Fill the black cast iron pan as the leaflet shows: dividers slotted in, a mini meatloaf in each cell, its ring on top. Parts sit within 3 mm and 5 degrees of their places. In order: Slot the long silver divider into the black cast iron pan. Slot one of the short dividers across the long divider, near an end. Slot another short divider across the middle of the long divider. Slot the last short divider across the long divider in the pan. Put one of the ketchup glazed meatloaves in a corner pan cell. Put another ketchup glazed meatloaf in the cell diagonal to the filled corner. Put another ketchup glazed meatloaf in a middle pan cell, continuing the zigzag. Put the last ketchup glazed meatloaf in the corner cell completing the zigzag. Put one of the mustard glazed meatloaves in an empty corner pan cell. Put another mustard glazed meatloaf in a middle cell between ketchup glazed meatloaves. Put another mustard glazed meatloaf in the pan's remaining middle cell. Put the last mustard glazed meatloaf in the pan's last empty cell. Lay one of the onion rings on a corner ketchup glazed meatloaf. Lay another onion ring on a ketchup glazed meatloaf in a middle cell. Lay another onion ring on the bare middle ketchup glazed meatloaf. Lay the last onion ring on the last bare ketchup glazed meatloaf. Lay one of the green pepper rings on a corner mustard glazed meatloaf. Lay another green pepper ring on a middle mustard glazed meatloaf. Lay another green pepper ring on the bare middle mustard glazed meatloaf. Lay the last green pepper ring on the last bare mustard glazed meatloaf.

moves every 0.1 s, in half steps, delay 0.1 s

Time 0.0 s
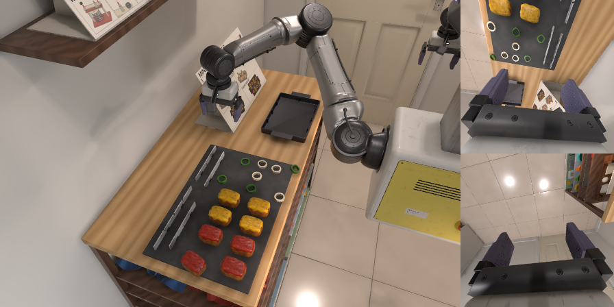C546 R674679525500600500407500537094e716646456 L480672455500600500407500537094e550623497

hold
B505500495
B518500482
B532500468
B538501462
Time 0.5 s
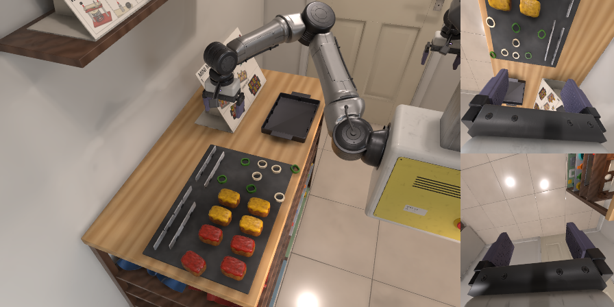C546 R680680527500600500408500540094e719646457 L483672463500600500408500540094e553623501

B533501468
B518501483
hold
hold
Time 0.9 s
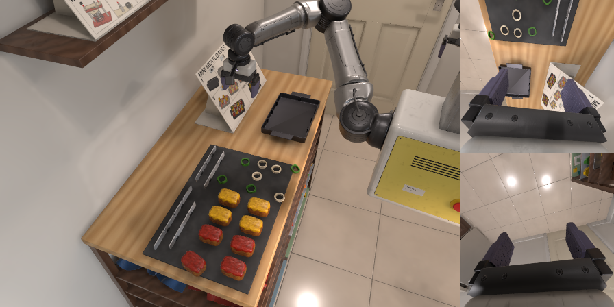C546 R696679534500600500412500547094e729646460 L495672485500600500412500547094e568624519

hold
hold
hold
hold
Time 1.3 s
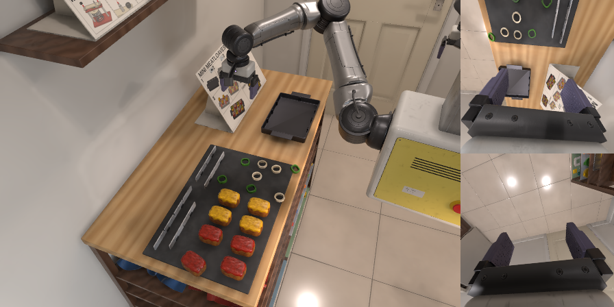C546 R695679533500600500412500547094e729646460 L494672484500600500412500547094e568623518

hold
hold
L489510487500500500460
L477524470500500500460
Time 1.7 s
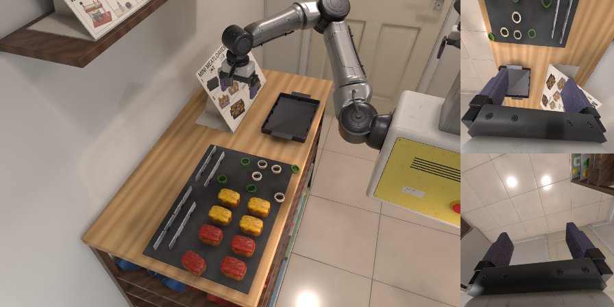C546 R694679533500600500412500547094e729646460 L494672484500600500412500547094e568623518

L460538451500498500460
L449548438
L441554430500498500500
L440556426500496500460
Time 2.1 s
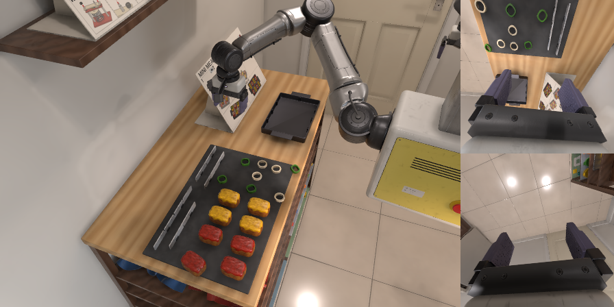C546 R694679533500600500412500547094e729646460 L484680473500600500411500546080e556624516

L440558426500494502460
L440558426500496502468
L440558426500496502500
L440556426500496502500
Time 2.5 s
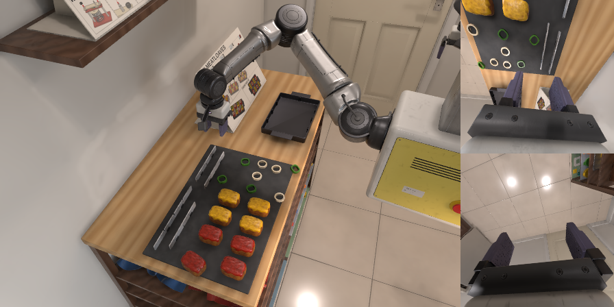C546 R694679533500600500412500547094e729646460 L472693457500600500410500543044e535628509

L440556426500496500500
L440558424500496500500
L440558426500496502500
L440558426
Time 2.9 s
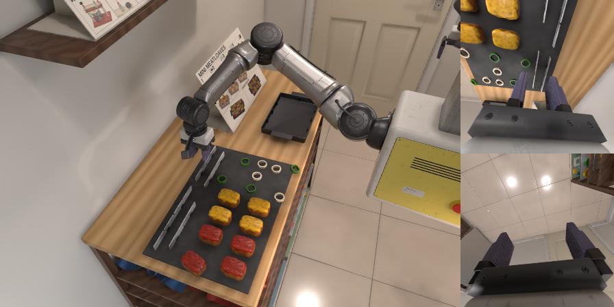C546 R694679533500600500412500547094e729646460 L459705441501600500409501540034e516637499

L440558426500496502500
L440558426500494502500
L439558428
L441562428
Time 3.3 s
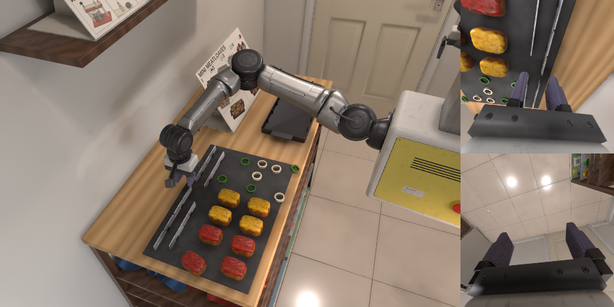C546 R694679533500600500412500547094e729646460 L446718425500600500407500538034e501652487

L446566433
L453566441
L466558461
L480546481
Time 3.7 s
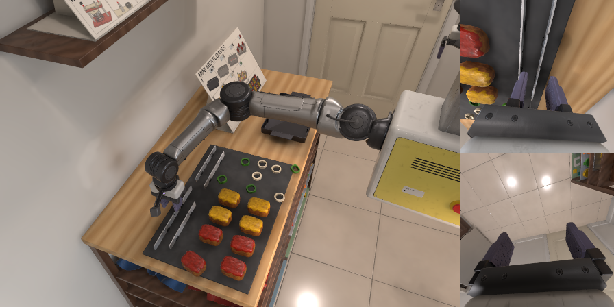C546 R694679533500600500412500547094e729646460 L435732412500600500407500538034e492672472

L491528496
L498514500500500500500
hold
L498502500
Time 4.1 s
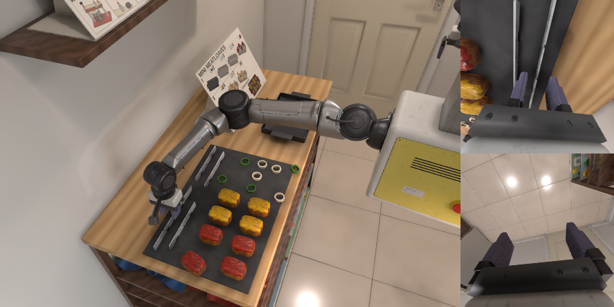C546 R694679533500600500412500547094e729646460 L434737410500600500407500538034e490677468

hold
L500500500
L500502500500500500481
L500512502
L500524500
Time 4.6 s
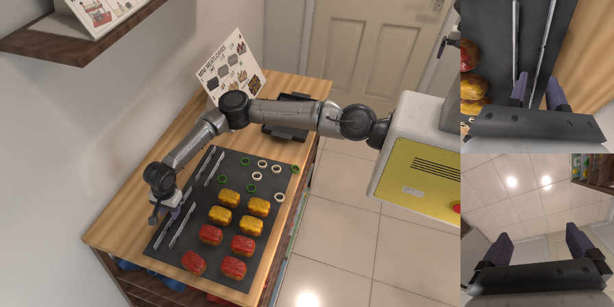C546 R694679533500600500412500547094e729646460 L434737410500600500407500538034e490677467

L500532500
L500534500
L498528500
L498520500
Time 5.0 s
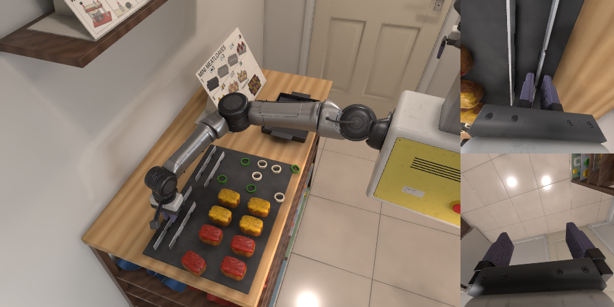C546 R694679533500600500412500547094e729646460 L434744410500600500407500538015e490679466

hold
L500504500
L500500500500500500485
hold
L500500500
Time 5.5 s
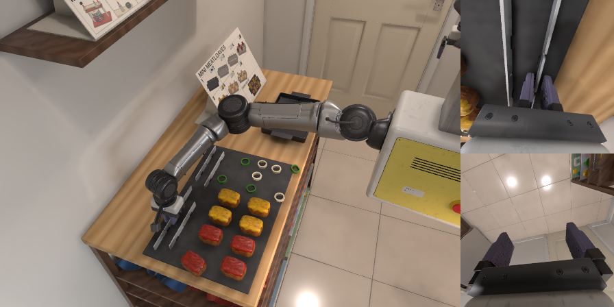C546 R694679533500600500412500547094e729646460 L433746410500600500407500538015e490681466

hold
hold
hold
hold
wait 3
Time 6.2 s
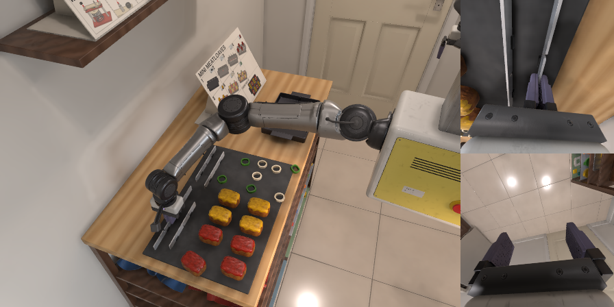C546 R694679533500600500412500547094e729646460 L433746410500600500407500538003e490680466

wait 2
L500484500
L500468500
L501450504
L508442510
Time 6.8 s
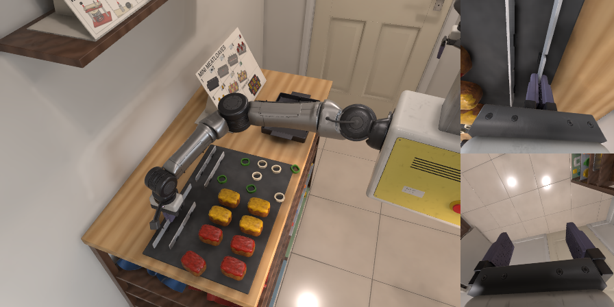C546 R694679533500600500412500547094e729646460 L434742410500600500407500538003e490679466

L526448529
L545460550
L561474570
L569484579
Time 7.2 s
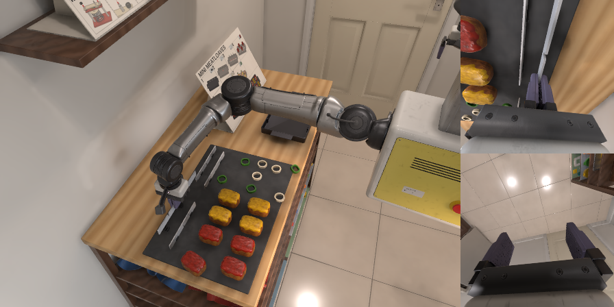C546 R694679533500600500412500547094e729646460 L440732418499600500407500538003e493669475

L573494582
L575498582
L575500582
L574500584
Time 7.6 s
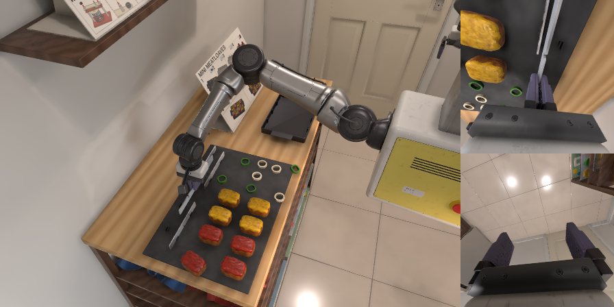C546 R694679533500600500412500547094e729646460 L456730435500600500407500538003e502649488

L574500584e557430537
L574500584
L575500582
L573500582
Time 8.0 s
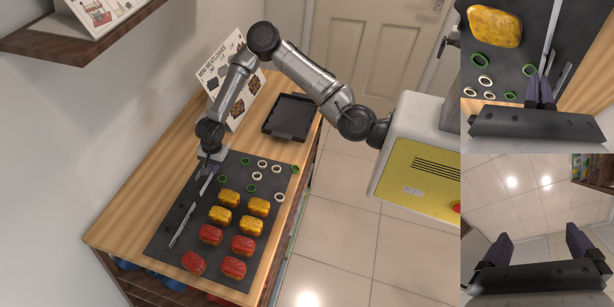C546 R694679533500600500412500547094e729646460 L471731452500600500407500538003e515634496

L573500582
L573500582
L575500582500502500500
L575500582500504500500
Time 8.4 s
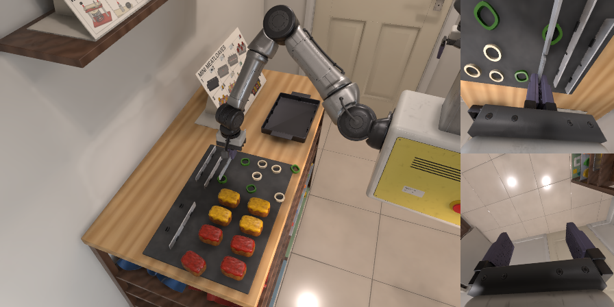C546 R694679533500600500412500547094e729646460 L487731470500600500407500538003e529625503

L573498582
L573498582e571476519
L573500582
L573500582
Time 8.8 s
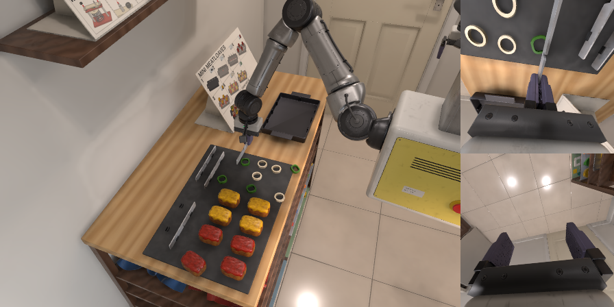C546 R694679533500600500412500547094e729646460 L503731487500600500408500539003e544619509

L573500582
L573500582
L573500582
L573498582e585502513
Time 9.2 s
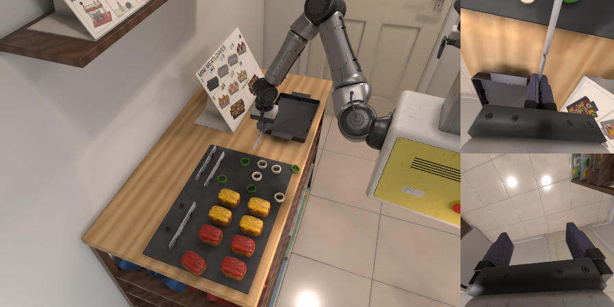C546 R694679533500600500412500547094e729646460 L519731504500600499408500539003e563618514

L573498582
L573500582
L573504582
L573506580
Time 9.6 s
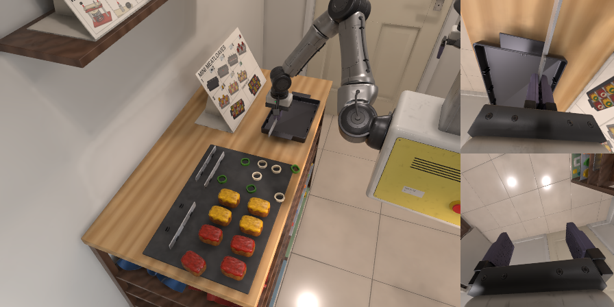C546 R694679533500600500412500547094e729646460 L534731522500600499408500539003e582620516

L568512576
L560520568e550528506
L539528544e523524508
L519530523e506522510
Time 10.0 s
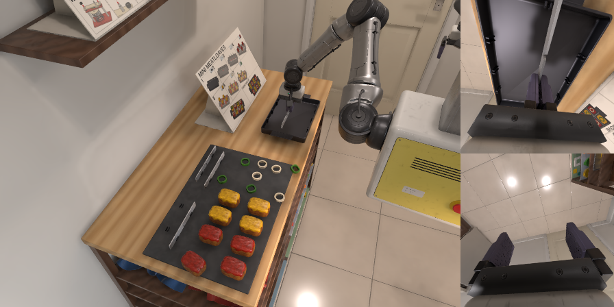C546 R695679533500600500412500547094e729646460 L548734537500600499408500539003e598626518

L506524508
L501514502
hold
hold
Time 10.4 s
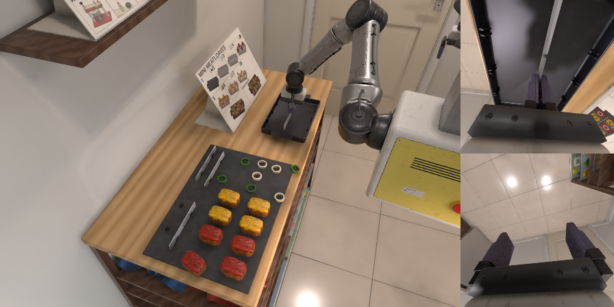C546 R694679533500600500412500547094e729646460 L550739539500600500408500539003e599630520

hold
L500500500500502500500
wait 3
L499500498
L497500495502500500500
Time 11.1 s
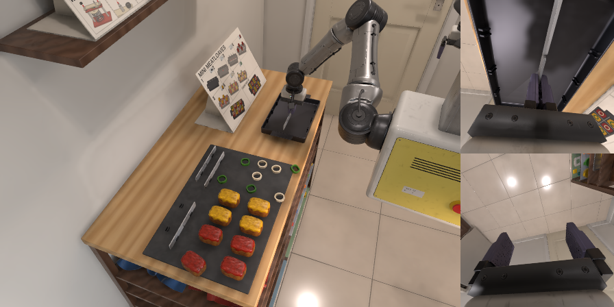C546 R694679533500600500412500547094e729646460 L550739539500600500408500540003e598630520

L497502495
L499504498
L498508500
L498510501
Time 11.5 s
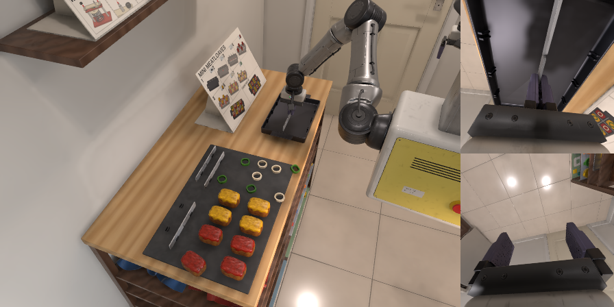C546 R694679533500600500412500547094e729646460 L549739538500600501408500540003e597629520

L500510500
L500510500
L500512500
L500512500
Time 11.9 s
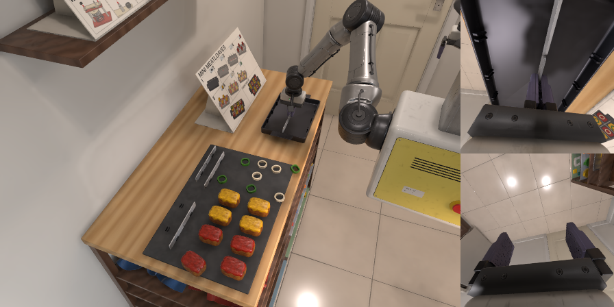C546 R694679533500600500412500547094e729646460 L549742538500600501408499540003e597631521

L500512500
L500512500
L500512500
L500510500
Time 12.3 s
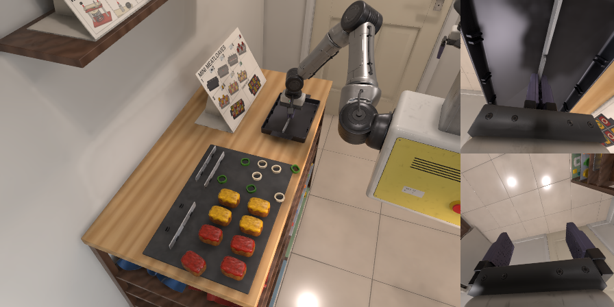C546 R694679533500600500412500547094e729646460 L549744538500600500408499540003e596633522

L500510500
L500510500
L500512500
L500510500
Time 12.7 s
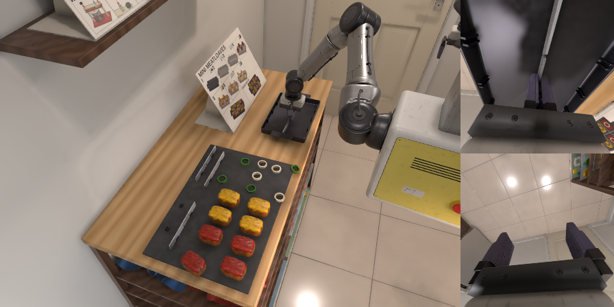C546 R694679533500600500412500547094e729646460 L549747538500600500408499540003e595634522

hold
L500500500
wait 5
L500500500500500500513
hold
hold
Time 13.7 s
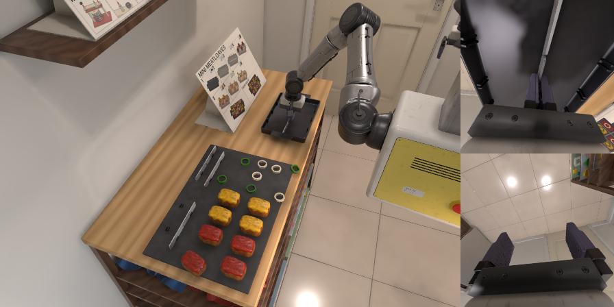C546 R694679533500600500412500547094e729646460 L549747538500600500408499540003e595635523

hold
hold
hold
hold
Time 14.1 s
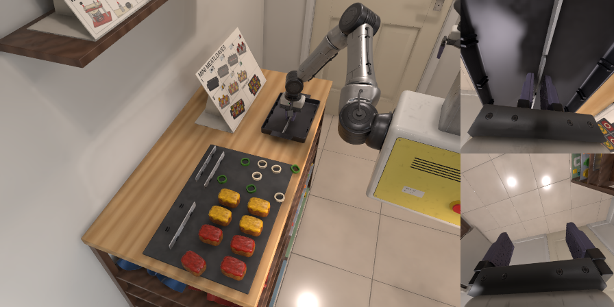C546 R694679533500600500412500547094e729646460 L549747538500600500408499540016e595635523

hold
L500480500
L499458498500500500518
L492442492
L481438483
L466442469
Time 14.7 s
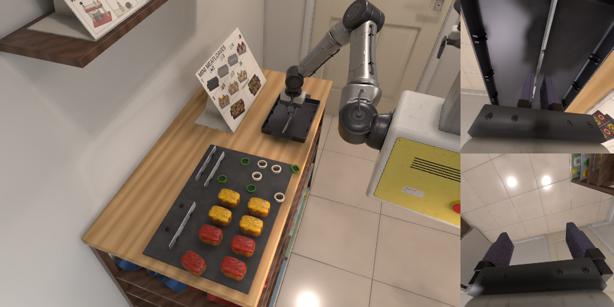C546 R695679533500600500412500547094e729646460 L548740537500600501408499540016e597630520

L452454453
L435472437e437464489
L427484429e419470493
L421494425e411478493
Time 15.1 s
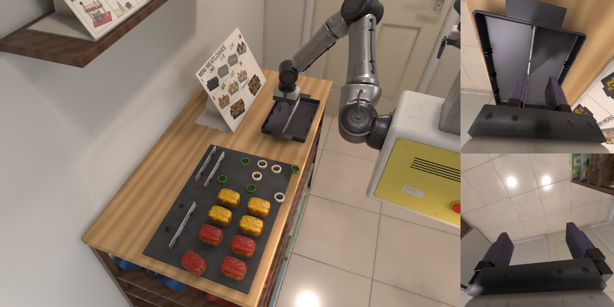C546 R695679533500600500412500547094e729646460 L539730528500600501408499540034e590621516

L421498425
L420500423
L420500423
L422500423498496500500
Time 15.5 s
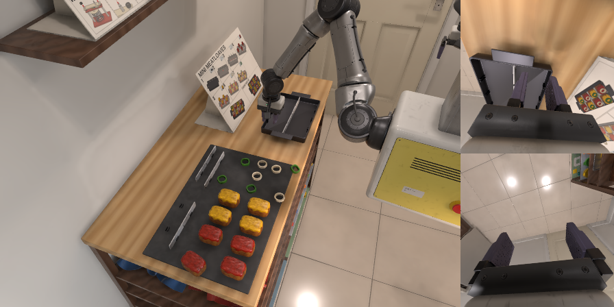C546 R694679533500600500412500547094e729646460 L522729512500600501408500540034e571617515

L422500423498494500500
L422500423e413506479
L420500423e414508475
L421500425e418512472
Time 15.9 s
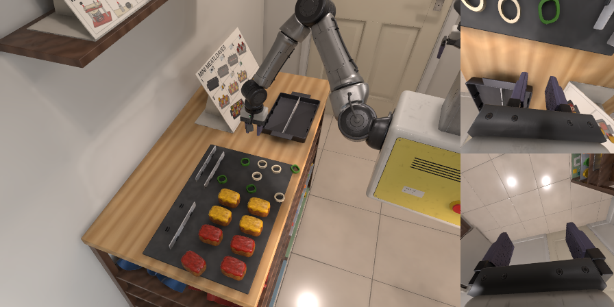C546 R695679533500600500412500547094e729646460 L505729495500600500407500538034e552618511

L422502423
L422500423
L420500423
L421504425
